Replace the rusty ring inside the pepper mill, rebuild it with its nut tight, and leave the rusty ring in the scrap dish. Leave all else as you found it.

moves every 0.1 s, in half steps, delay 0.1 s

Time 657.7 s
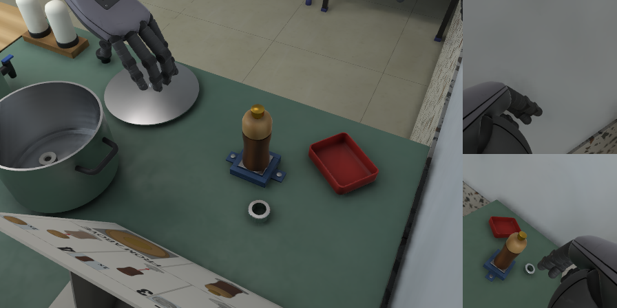C551 R461602379500600500589500454096t515488623i526605624m505606625r484606622l460602603e369518410 L589609426500600500411500546096t515512623i526395624m505394625r484394622l460398603e520540502

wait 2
Rr501490501l500498501
Rr504458494l505476507
Rr505437467l511447495
Rr503451447l512441467
Rr501480455l507464454
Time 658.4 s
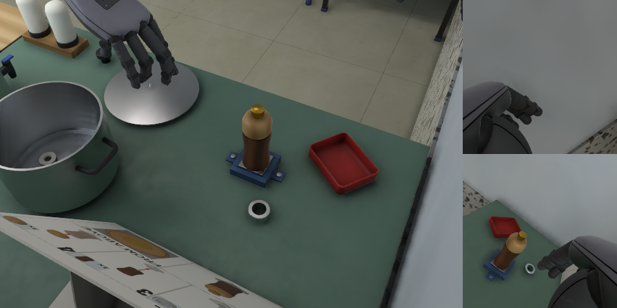C551 R461602379500600500589500454096t515488623i526605624m505606625r489548601l469558605e369518410 L589609426500600500411500546096t515512623i526395624m505394625r484394622l460398603e520540502

Rl501491467
Rr500500493l499502486
Rr500500498l500501494
B499496505
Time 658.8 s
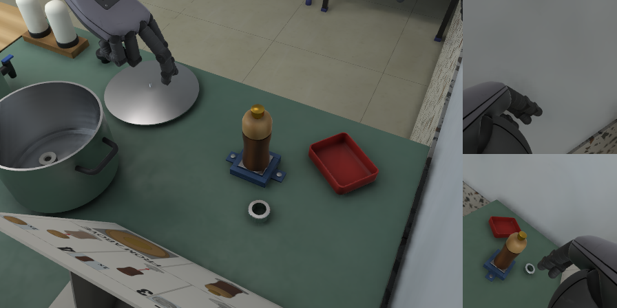C551 R461602379500600500589500454096t515488623i526605624m505606625r489540567l473538562e369518410 L589609426500600500411500546096t515512623i526395624m505394625r484394622l460398603e520540502

B497485516
B494470532
B492456547
B491446558
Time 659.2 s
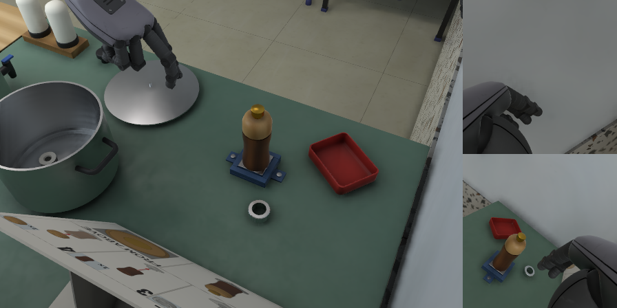C551 R464602374500600500591500459096t515488623i526605624m505606625r489540566l473537560e370518395 L588609429500600500409500541096t515512623i526395624m505394625r484394622l460398603e513540499

B490441563
B490441563
B491445560
B493454550
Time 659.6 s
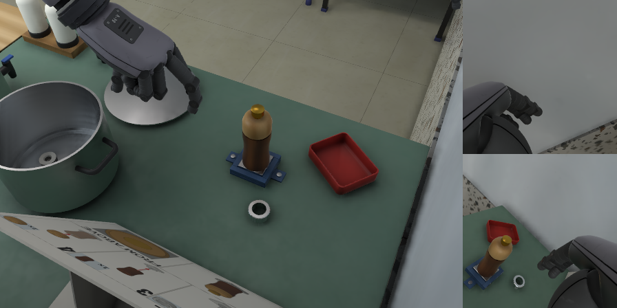C551 R473602358500600500597500477096t515488623i526605624m505606625r489540566l473537560e377518361 L585609435500600500403500523096t515512623i526395624m505394625r484394622l460398603e498540491

B494467537
B496481522
hold
hold
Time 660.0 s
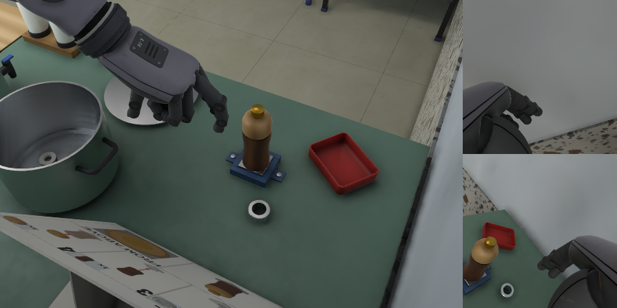C551 R479602350500600500599500486096t515488623i526605624m505606625r489540566l473537560e382518348 L583609438500600500401500514096t515512623i526395624m505394625r484394622l460398603e493540487

hold
hold
hold
hold
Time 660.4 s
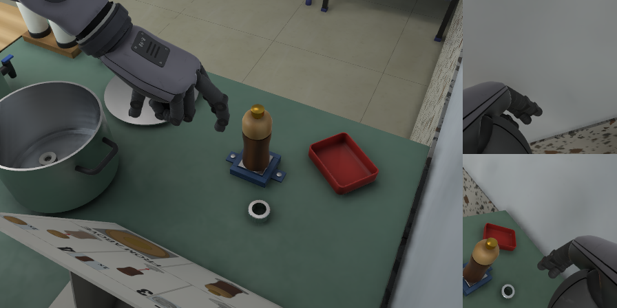C551 R479602351500600500599500486096t515488623i526605624m505606625r489540566l473537560e382518349 L584609438500600500401500514096t515512623i526395624m505394625r484394622l460398603e493540487

R510504506500496500500t500503501i500497501m500497500
R523508516500492500500t500506501i499494501m500493500
R543514534500486500500t500509501i499491501m500491500
R559520546500480500500t500510501i499491500m500490500
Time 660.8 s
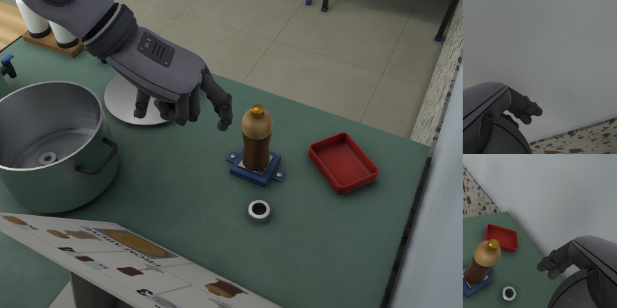C551 R482604353500600500600500490093t515493624i525600626m505601625r489540566l473537560e383527356 L584609438500600500401500514096t515512623i526395624m505394625r484394622l460398603e493540487

R573522557500474500500t500510500i499491500m500490500
R576524559500472500500t500511500i499490500m500489500
R575524558500472500500t500511500i499490500m500489500
R568522554500474500500t500510500i499490500m500489500
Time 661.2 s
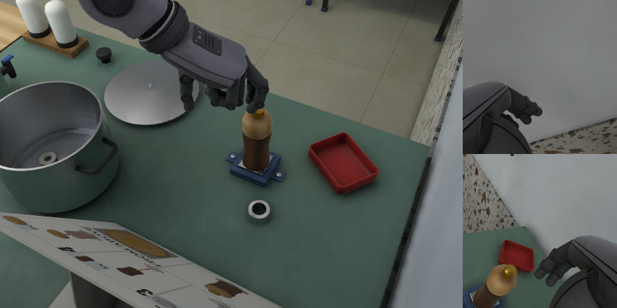C551 R497609365500600500600500508066t515506625i524587626m505588625r489540566l473537560e396549375 L584609438500600500401500514096t515512623i526395624m505394625r484394622l460398603e493540487

R549514538500482500500t499500500i500499500m500499500
R531510522500488500500t500505500i500499500m500498500r500500499l500500499
R514506508t500499500i500498500m500498500r500500499l500500499
R503502502t500504500i500496500m500495500r500501500l500500501
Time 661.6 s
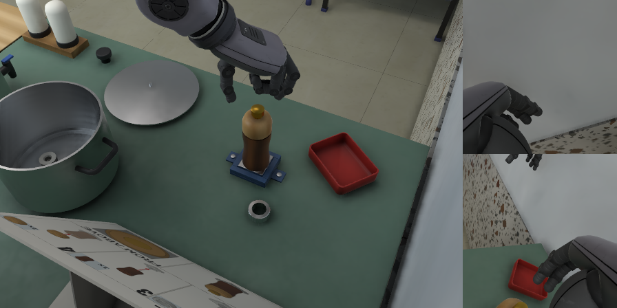C551 R507612372500600500598500521055t515512625i524582626m505582625r489540566l473537559e405555382 L584609438500600500401500514096t515512623i526395624m505394625r484394622l460398603e493540487

Rt500504500i500495500m500496500r500500501l500500501
Rt500507499i500497499m500497499r500500499l500500499
R500502500t500500499i500498500m500499500r500499500l500500499
R502510501t500501500i500496500m500496500
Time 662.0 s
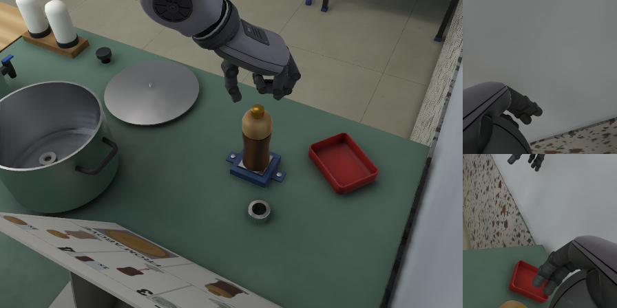C551 R507612372500600500598500521044t515517624i523577625m505577625r489540566l473537559e405555382 L584609438500600500401500514096t515512623i526395624m505394625r484394622l460398603e493540487

R502520504t500503500i500495500m500496500r500500501l500500501
R502530504i499494500m500495500
R500536500t500504500i500495500m500495500
R501532498t500504500
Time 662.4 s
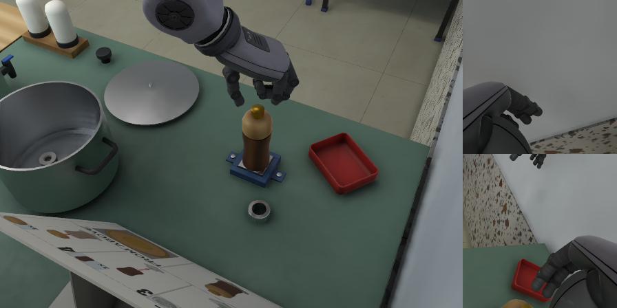C551 R507617373500600500598500521037t515520624i523571625m505572625r489540566l473537560e406557385 L584609438500600500401500514096t515512623i526395624m505394625r484394622l460398603e493540487

R500528500500506500500t500504500
R500516500500532500500t500501500
R500506500500560500500t500504499i500497499m500497499r500500499l500500499
R499502502500584500500t500501500i500500499m500500501l500500499
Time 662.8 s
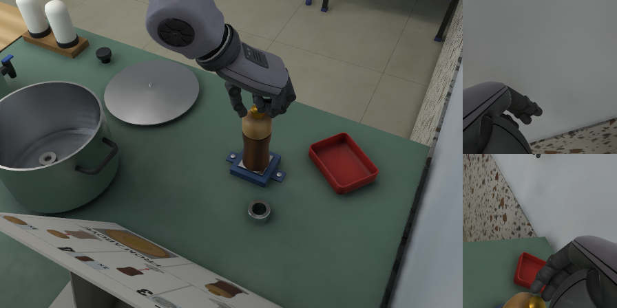C551 R507621372500600500600500505031t515523624i522569625m505569625r489540566l473537560e406559393 L584609438500600500401500514096t515512623i526395624m505394625r484394622l460398603e493540487

R499500502500598500500t500502500i500499500m500499500
R501498503497606501500t500507499i500497500m500497499r500500498l500500499
R502498501497606501500t501514497i499493499m500493498r500500497l500500497
R503498499497606501500t500498501i500502501m500502501r500500501l500500501
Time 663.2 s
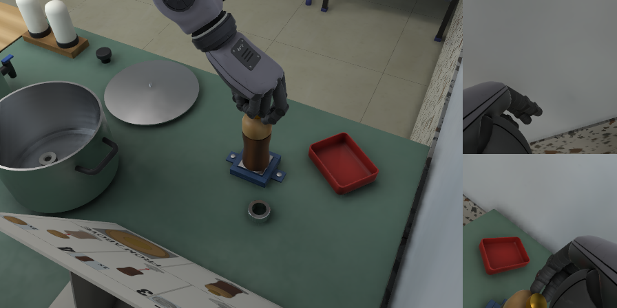C551 R507622373500600501579501439022t515529623i522566625m505566624r489540564l473537558e412561412 L584609438500600500401500514096t515512623i526395624m505394625r484394622l460398603e493540487

R501500498497606501500i500505501
R503500499497608501500t500492502i500505501m500505501
R502498501497606501500t500497500i500502500
R500498500499606502500
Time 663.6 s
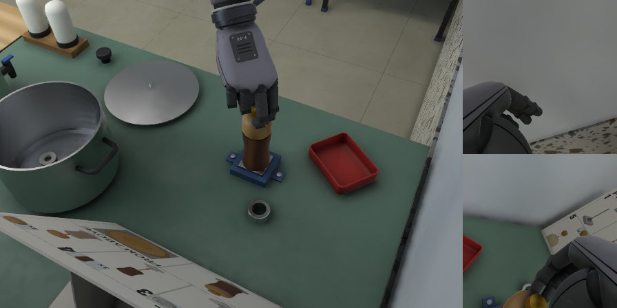C551 R507622373501600501515501401029t515525625i522569626m505569625r489540566l473537559e427562420 L584609438500600500401500514096t515512623i526395624m505394625r484394622l460398603e493540487

R500498500499608502500
R501498498499606502500m500499500
R501498498499604502500i500499500
R499498497501596503500
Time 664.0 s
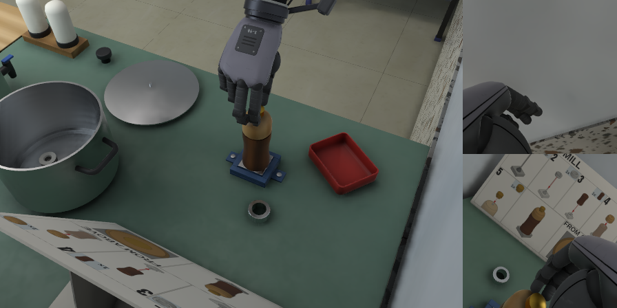C551 R507622373501600500442501419030t515524624i522569626m505569625r489540566l473537560e446561416 L584609438500600500401500514096t515512623i526395624m505394625r484394622l460398603e493540487

R499498497501578503500
R498498499501546503500
hold
hold
